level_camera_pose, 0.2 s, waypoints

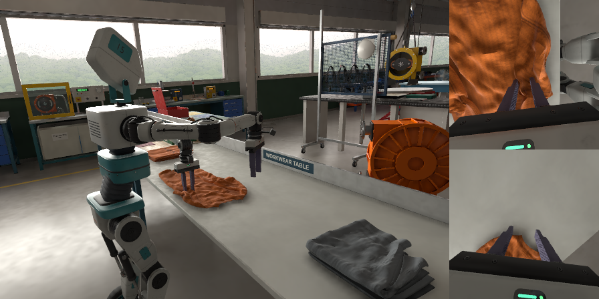R 124 455 1282, 0 100 0, -45 0 -89, 60. L -226 597 1438, 0 100 -1, -84 -1 -55, 32. Base. Camera 1417, -1 25 97, 100 5 0
R531614570500600500455500411060 L443649610500600499416499445032 B500500500

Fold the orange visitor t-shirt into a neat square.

L443650609500600500416500445030
